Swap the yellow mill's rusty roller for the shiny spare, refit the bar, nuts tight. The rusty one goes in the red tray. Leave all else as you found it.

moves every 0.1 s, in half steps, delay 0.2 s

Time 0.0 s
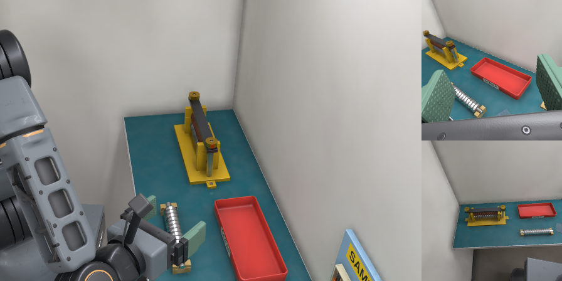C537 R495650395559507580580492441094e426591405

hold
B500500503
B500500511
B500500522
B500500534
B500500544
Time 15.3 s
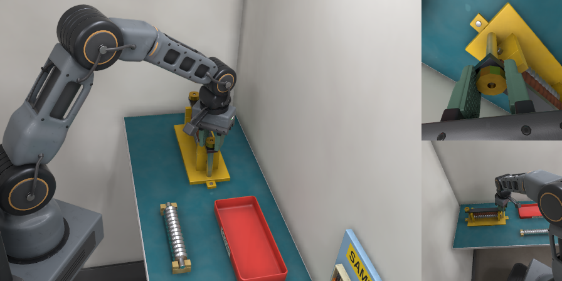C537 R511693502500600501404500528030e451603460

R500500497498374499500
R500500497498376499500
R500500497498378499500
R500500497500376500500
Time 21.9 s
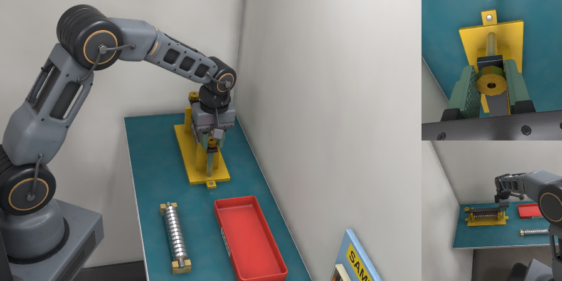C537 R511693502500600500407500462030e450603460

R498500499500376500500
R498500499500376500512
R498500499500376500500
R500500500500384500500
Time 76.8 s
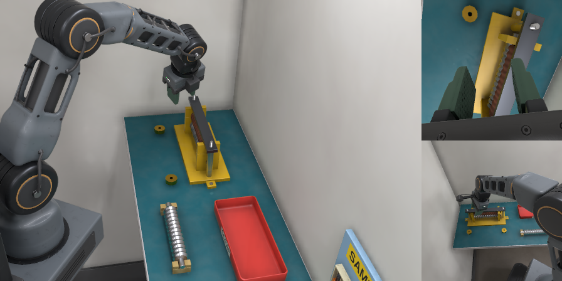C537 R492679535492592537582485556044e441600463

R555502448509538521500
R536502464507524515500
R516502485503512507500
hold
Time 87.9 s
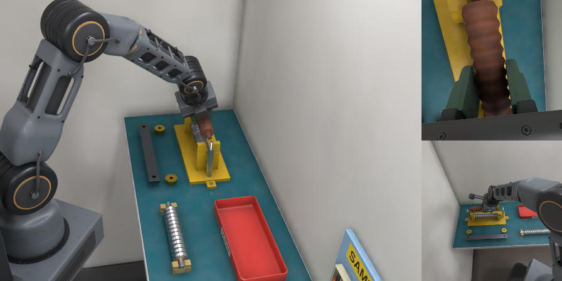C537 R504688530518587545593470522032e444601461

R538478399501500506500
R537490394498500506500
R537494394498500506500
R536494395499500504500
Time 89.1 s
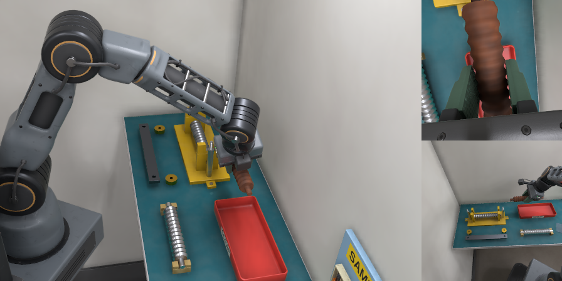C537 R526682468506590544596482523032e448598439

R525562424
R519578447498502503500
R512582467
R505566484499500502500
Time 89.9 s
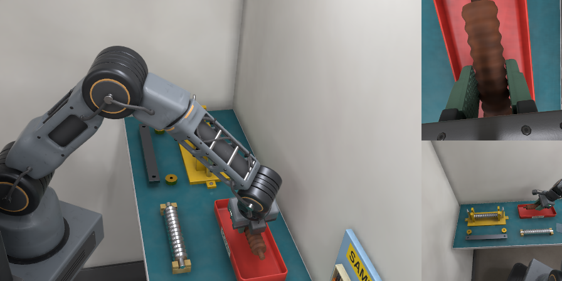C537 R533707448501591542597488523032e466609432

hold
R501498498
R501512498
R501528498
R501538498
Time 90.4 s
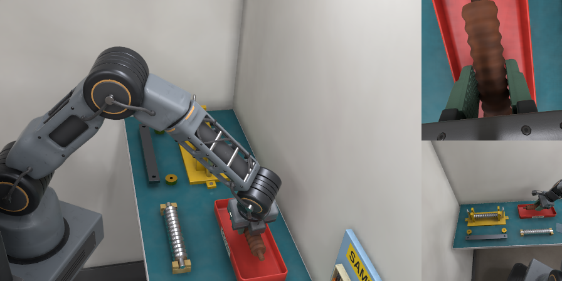C537 R533707448501591542597488523032e467610432

R501538498
R498528499
R498514499
R498502499
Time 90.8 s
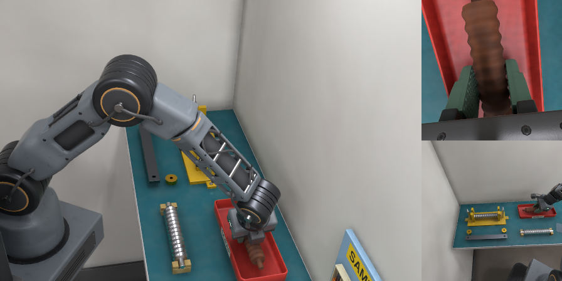C537 R534715448501591542597488523032e471614431

hold
hold
R500494500
hold
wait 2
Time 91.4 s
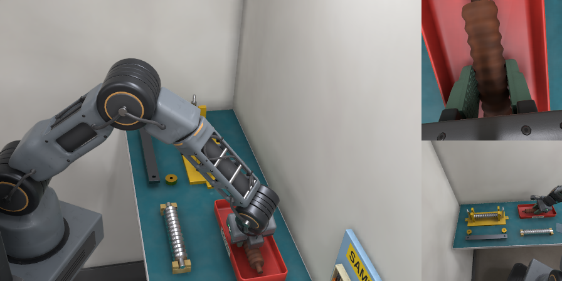C537 R534718448501591542597488523032e472615431

R500500500500500500510
hold
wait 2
R498500499
hold
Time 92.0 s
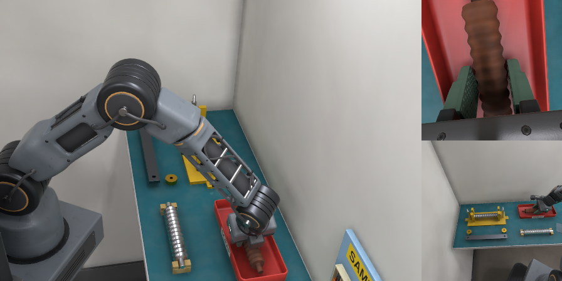C537 R534718448501591542597488523040e472615431

hold
hold
hold
hold
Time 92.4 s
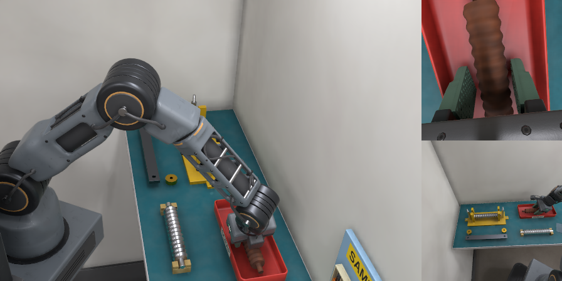C537 R534718448501591542597488523042e472615431

hold
hold
R500482500501500498503
R500462500
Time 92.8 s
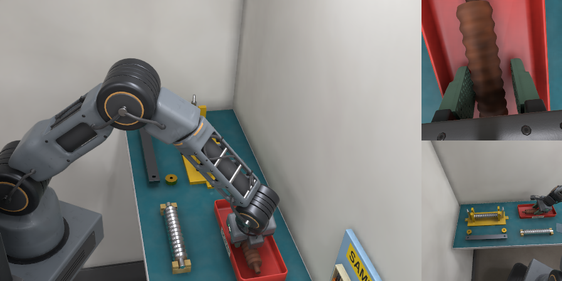C537 R534718448501591542597488523042e472615431

R491436499500500497500
R478422496501500496500
R450434491502500494500
R421460487501500491500
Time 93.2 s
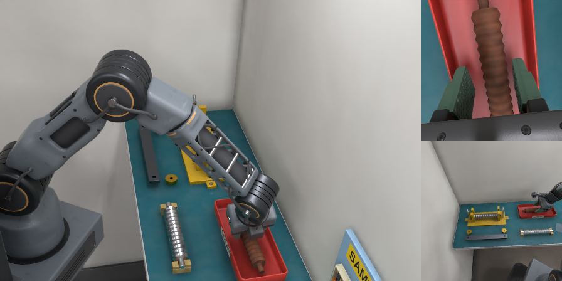C537 R532708448503591542596486523045e468611431

R405482485503502490500
R400494484503502490500
R400500482503500490500
R400500482503500490500
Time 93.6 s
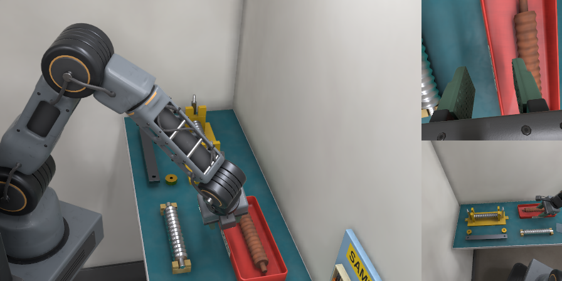C537 R516701445510589544595479522045e452600431

R403500484503500492500
R412500485502500494500
R434502489502500494500
R456500493501500496500
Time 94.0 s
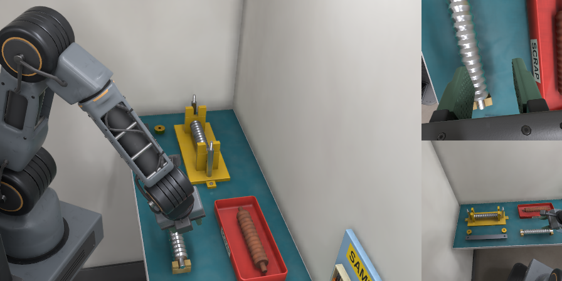C537 R495701442516587546594472521045e436593431

R481500496
R496500499
hold
hold
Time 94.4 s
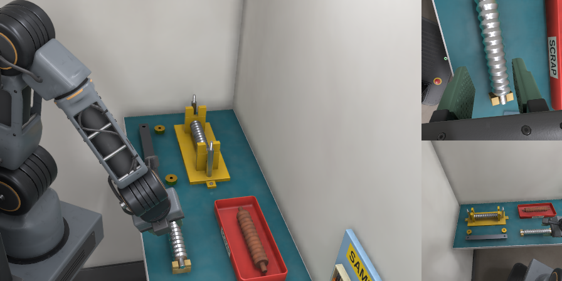C537 R487701440519587546593469521045e427592431

R505518511
R509538521
R515562533
R519572538
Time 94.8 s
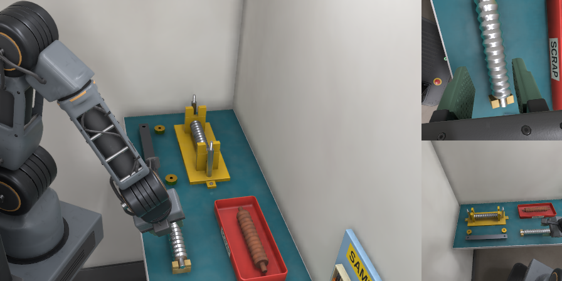C537 R488703442519587546593469521045e429592431

R515564533
R509542521
R505520511
hold
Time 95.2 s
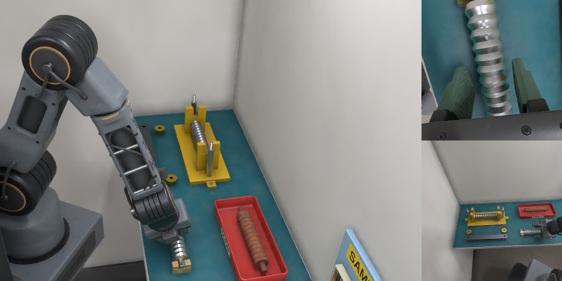C537 R492716449518587546593469521045e445596431

R502500501
R502500501500500500469
hold
hold
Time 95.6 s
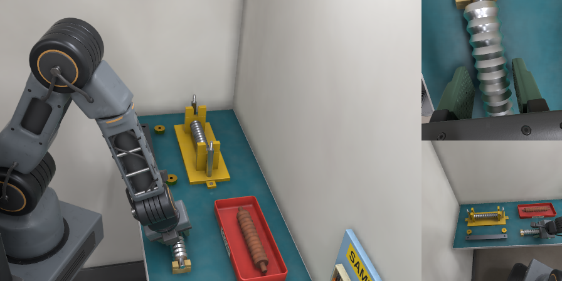C537 R492718449518587546593469521045e448598431

hold
hold
hold
hold
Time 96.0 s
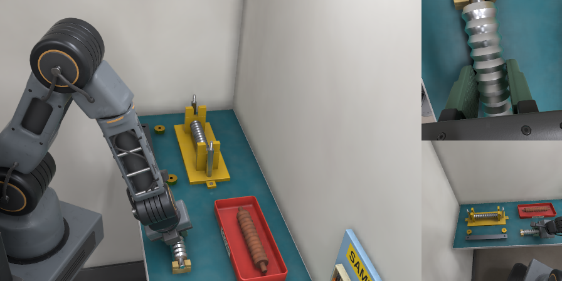C537 R492718449518587546593469521032e448598431

hold
R498478499
R499452502
R502418504
R503392507
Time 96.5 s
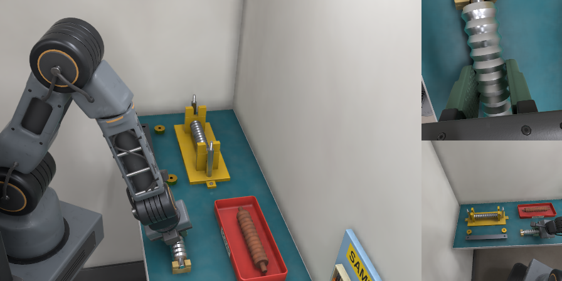C537 R492717449518587546593470521032e447597431

R506384522501500498500
R509388541
R512410565
R516428583
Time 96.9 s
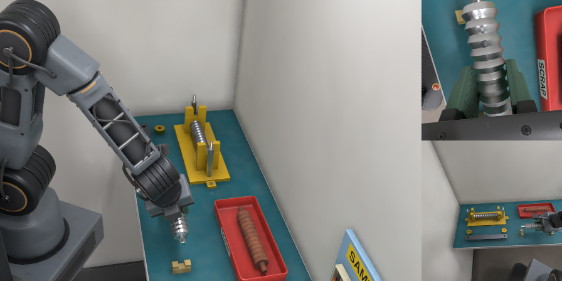C537 R492698452518587546593470521032e427591434

R516450601
R517468609
R518484612501500498500
R518492612
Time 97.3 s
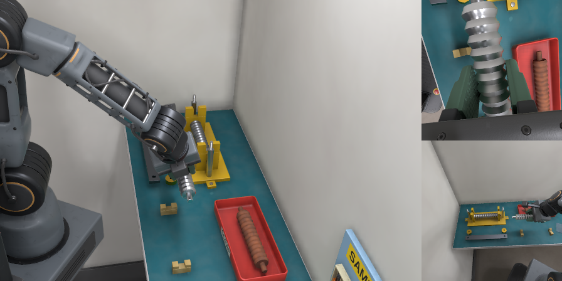C537 R495683468518587546593470521032e418591435

R518494612
R518494612
R518494612
R518494615
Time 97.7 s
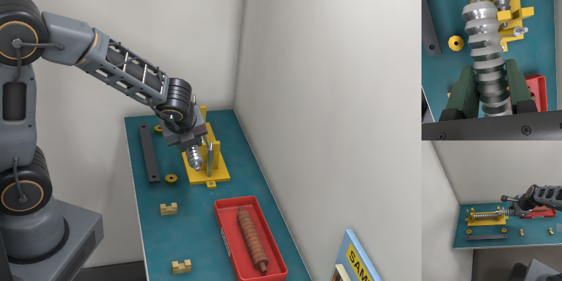C537 R498682491518587545593470521032e426591440

R518496615
R517504609
R516524598
R513544578
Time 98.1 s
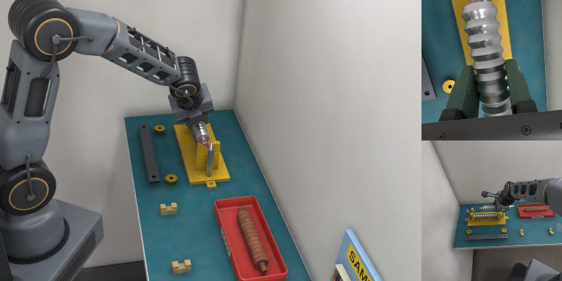C537 R502682515518587545593470521032e435595449

R509548546
R504536515
R500516500
R500502497
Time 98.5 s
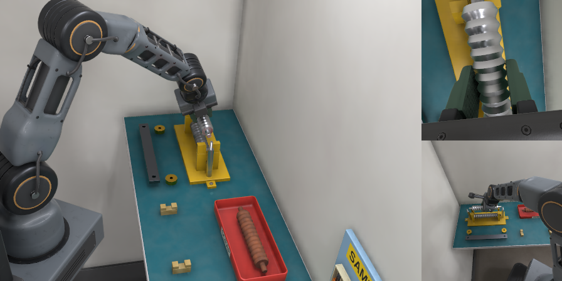C537 R504691531518587545593470521032e443601461

hold
hold
R501498498
R501502498
R501506498
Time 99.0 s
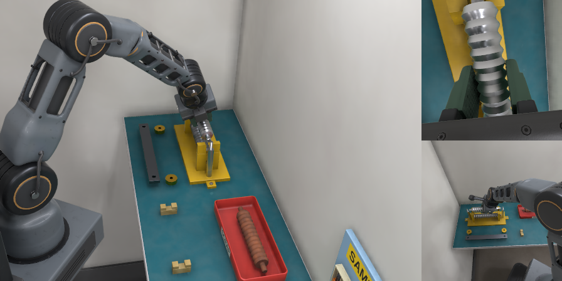C537 R504694531518587546593470521032e445601462

R501506498
R501506498
R501506498
R501506498
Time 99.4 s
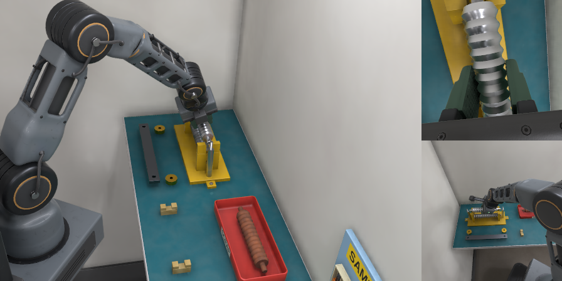C537 R505696531518587546593470521032e446602463

R498506499
R498506499
R498506499
R500506497
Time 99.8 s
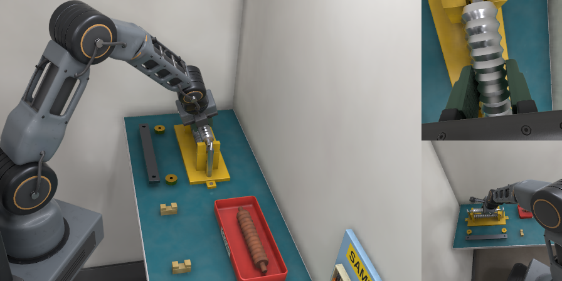C537 R505698532518587546593469521032e447603464

R500506497
R500506497
R498506499
R498506499
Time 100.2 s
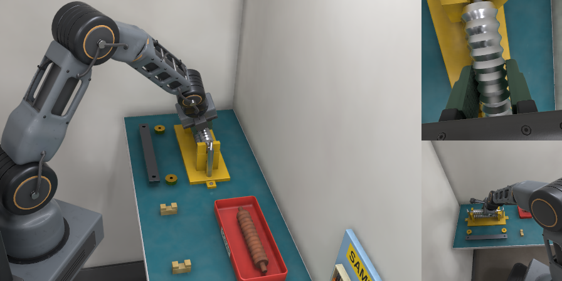C537 R505701532518587546593469521032e448604465

R500508497
R500508497
R500506497
R498504499
